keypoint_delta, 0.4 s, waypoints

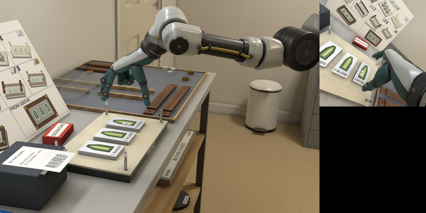R -77 334 940, -3 100 0, -96 -3 28, 96, tips 15 -11 123, 23 104 125, 6 105 125, -10 41 66, -21 39 60. Base. Camera 434, 1 35 94, 100 -3 0

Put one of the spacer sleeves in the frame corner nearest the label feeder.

R505500531476500502525501498t500518501i500487500m500487500r500500500l500501500 B500500500
